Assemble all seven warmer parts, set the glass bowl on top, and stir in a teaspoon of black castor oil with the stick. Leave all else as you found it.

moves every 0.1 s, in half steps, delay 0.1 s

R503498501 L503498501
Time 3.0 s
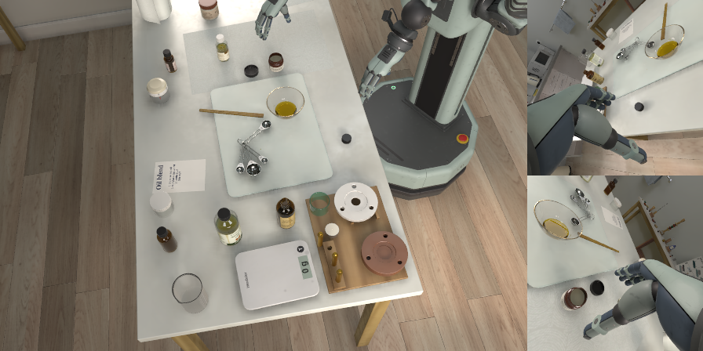C559 R488764539501600501424501435081t513490603i518589604m503590605r489590602e520695619 L555758479500600500576501566081t513510603i518411604m503411605r489410602e631677479

hold
Li501500500r500509501
L502500499m501500500r500536496
Li502500500m502500500r502554473
Lr502544457
Lr502520462
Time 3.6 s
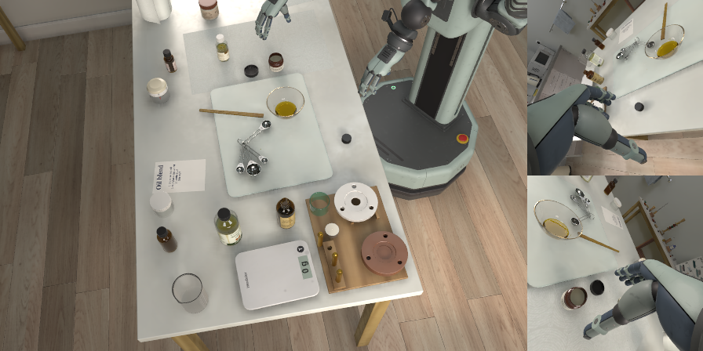C559 R488764540501600501424501435081t513490603i518589604m503590605r489590602e520695619 L554758479500600499576501566081t513510603i519411604m505411605r490457588e631677479

hold
Lr500501494
Lr500500496
R502494499 L503494501r500499497
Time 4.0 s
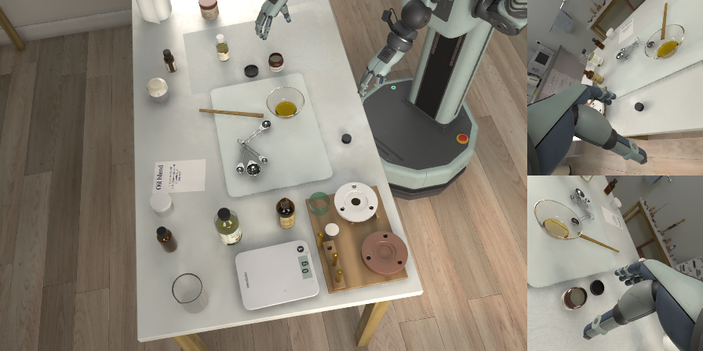C559 R488764540501600501424501435081t513490603i518589604m503590605r489590602e520695619 L554758479500600499576501566081t513511603i520411604m505411605r491467559e631677479

R502482499e499484496 L503482501e499484498
R502466499e499466496 L503466501e497468499
R503452501e499456498 L504454499e499456498
R504444500e502452499 L504446500e503454501
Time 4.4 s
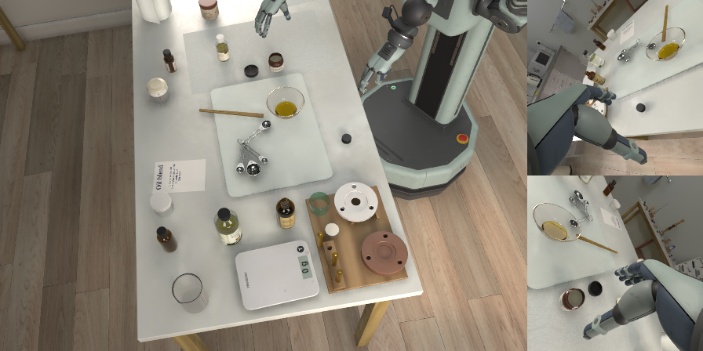C559 R488759539501600501424501435081t513490603i518589604m503590605r489590602e521689619 L554753479500600499576501566081t513511603i520411604m505411605r491466556e631672479

R504444500e501452497 L503446501e503454501
R502452499e500454496 L502452499e498456501
R502456499e499456496 L502456499e497458499
R502458499e499458496 L502458499e497460499
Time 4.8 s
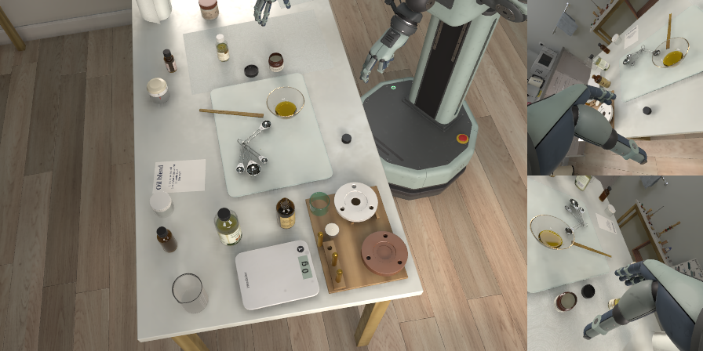C559 R488749539501600501424501435081t513490603i518589604m503590605r489590602e521679619 L555742479500600499576501566081t513511603i520411604m505411605r491466556e632662480

R503458501e499460498 L503458501e497460499
R503458501e499460498 L503458501e497460499
R503462501e497460497 L503462501e495460498
R503472501e494466496 L503472501e491466495
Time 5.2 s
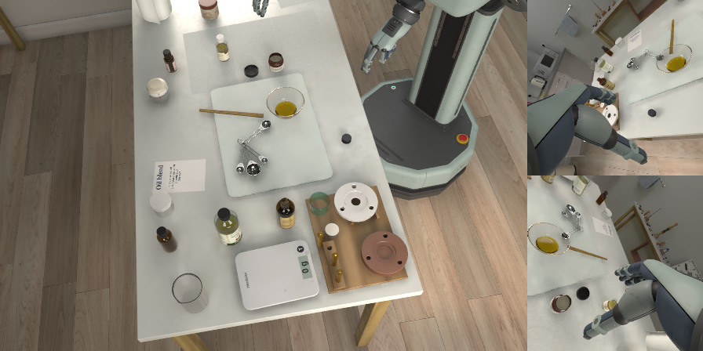C559 R488740539501600501424501435081t513490603i518589604m503590605r489590602e521671619 L554733479500600499576501566081t513511603i520411604m505411605r491466556e632653480

Le491482495
L502498499
hold
R504496499
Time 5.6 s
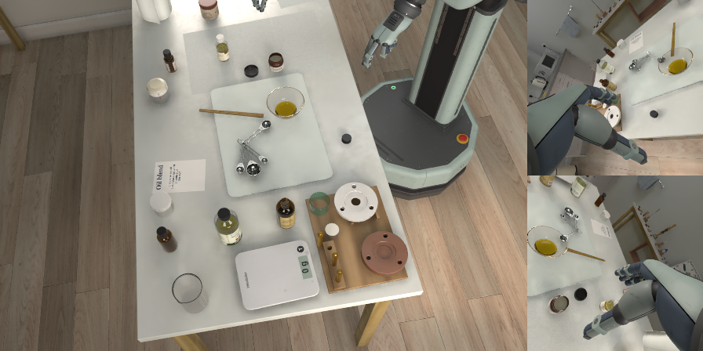C559 R488738539501600501424501435081t513490603i518589604m503590605r489590602e520669619 L554731479500600499576501566081t513511603i520411604m505411605r491466556e631651479

hold
B501500500
R503498501 B505504502
B512509505
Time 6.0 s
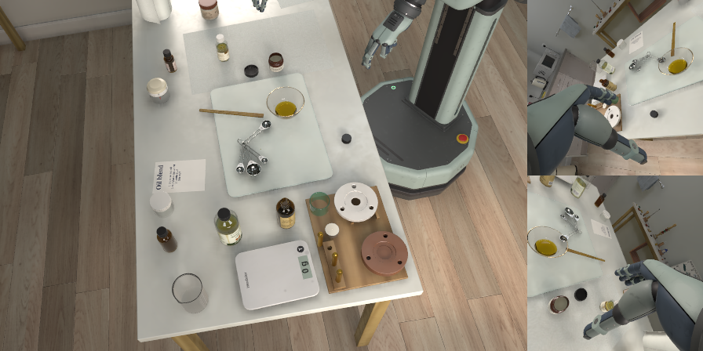C559 R488738539501600500424501435081t513490603i518589604m503590605r489590602e520669618 L554731479500600499576501566081t513511603i520411604m505411605r491466556e631651478

B521516508
B530522511
B538528514
B544532516
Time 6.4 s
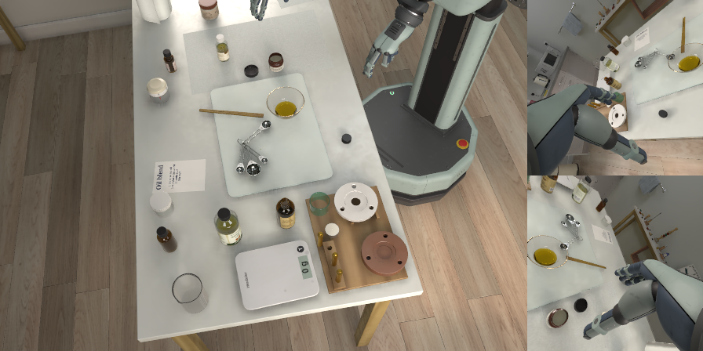C559 R486738524501600500426501433081t513490603i518589604m503590605r489590602e515668601 L554731465500600499574501568081t513511603i520411604m505411605r491466556e630651464

B549536518
B552539519
B555541521
B556542521
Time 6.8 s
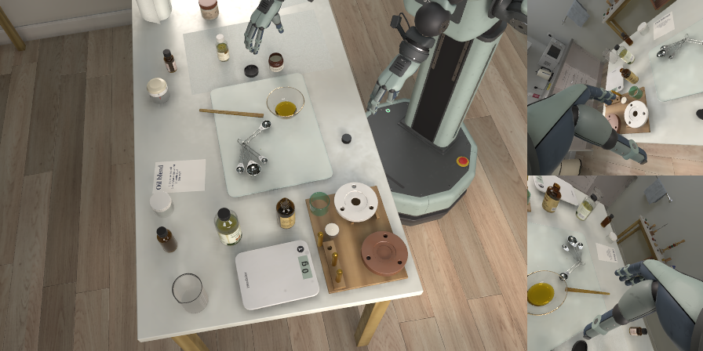C559 R483738491501600501429501429081t513490603i518589604m503590605r489590602e508668569 L554731436500600499570501571081t513511603i520411604m505411605r491466556e631651439

B556541521
B554541520
B551538520
B547535518
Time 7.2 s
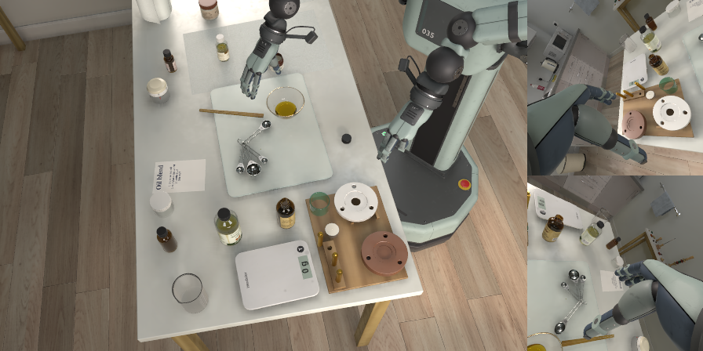C559 R482738454501600501434501425081t513490603i518589604m503590605r489590602e503669534 L556731403500600500566500575081t513511603i520411604m505411605r491466556e633651412

B542531516
B536526513
B528520510
B520514507
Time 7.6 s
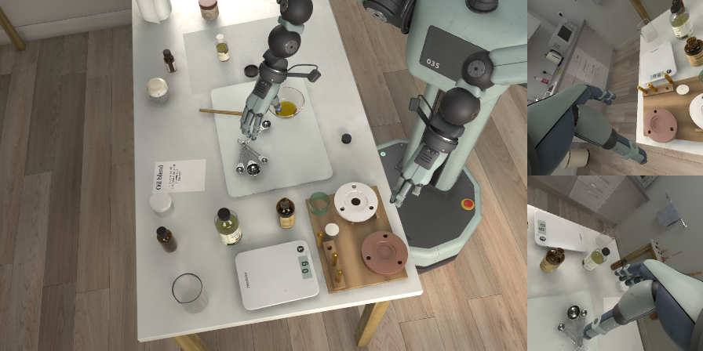C559 R483738427501600501437501422081t513490603i518589604m503590605r489590602e500669511 L560731380500600500562500578081t513511603i520411604m505411605r491466556e635651393

B511508504
hold
hold
hold
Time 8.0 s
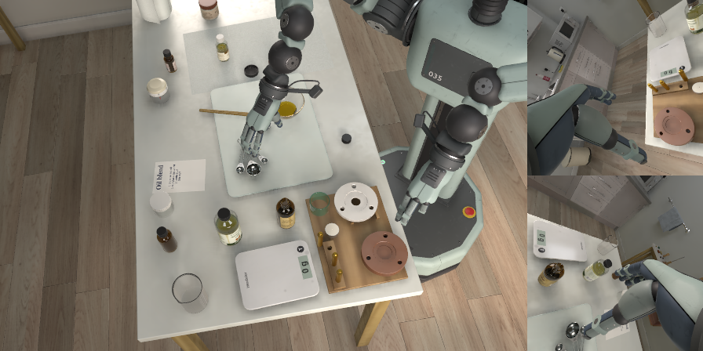C559 R484738421501600501438501422081t513490603i518589604m503590605r489590602e500669507 L561731375500600500561501579081t513511603i520411604m505411605r491466556e635651390

hold
hold
hold
hold
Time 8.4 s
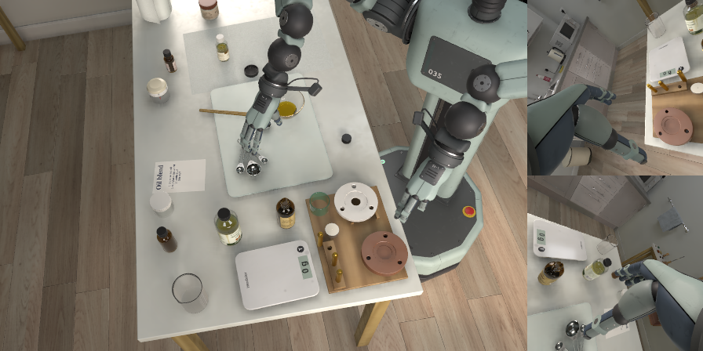C559 R483738421501600501438501422081t513490603i518589604m503590605r489590602e500669506 L560731375500600499561501579081t513511603i520411604m505411605r491466556e635651390

hold
hold
hold
hold
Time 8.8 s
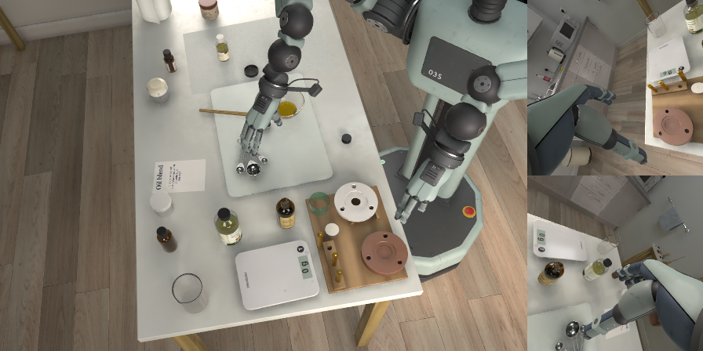C559 R483738422501600501438501422081t513490603i518589604m503590605r489590602e500669506 L560731375500600499561501579081t513511603i520411604m505411605r491466556e635651390

Re514480492
Re532458488
Re545446483
Re549446477
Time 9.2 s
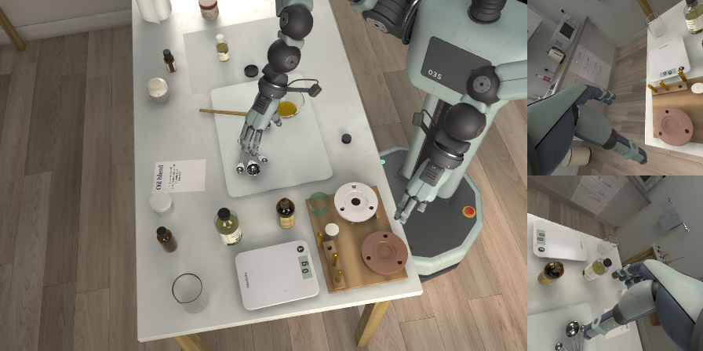C559 R483738421501600501438501422081t513490603i518589604m503590605r489590602e505661504 L560731375500600499561501579081t513511603i520411604m505411605r491466556e635651390

Re551448471
Re555450465
Re557456460
Re558462456
